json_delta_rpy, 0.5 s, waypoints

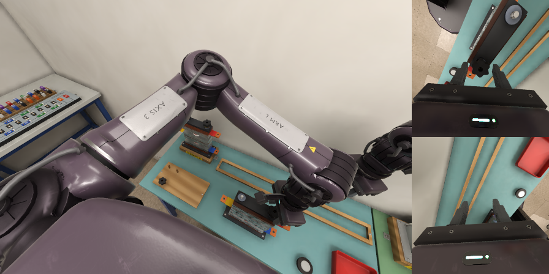R 519 -261 264, 0 0 -100, -87 -50 0, 52. L 348 -97 237, 0 0 -100, 90 44 0, 52. Base. Camera 124 34 780, 56 31 -77, 48 -88 0

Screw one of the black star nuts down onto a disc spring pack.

{"right": {"position": {"x": -0.1, "y": -0.1, "z": 0.1}}, "left": {"position": {"x": 0.0, "y": -0.5, "z": 0.5}, "rotation": {"roll": -0.2, "pitch": 0.0, "yaw": -46.8}, "grip": 0.26}, "base": {"forward": 0.1, "left": 0.0, "turn_left": 0.0}}
